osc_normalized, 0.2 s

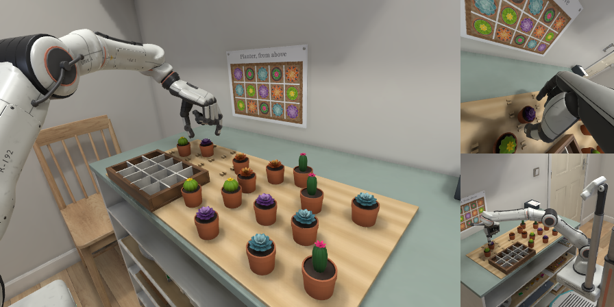R 717 324 100, 0 0 -100, 71 -70 0, 47, tips 21 19 177, 21 113 178, 9 62 106, -14 57 94, -30 56 85. Base. Camera 201 -396 375, 61 70 -39, 72 -68 -10

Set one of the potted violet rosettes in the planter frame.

[-0.007, -0.007, -0.094, 0.003, -0.007, -0.006, 0.44, 0.000, 0.029, 0.000, 0.000, -0.024, 0.000, 0.000, 0.000, 0.000, 0.000, 0.000, 0.000, 0.000, 0.000, 0.000, 0.000, 0.000, 0.000]
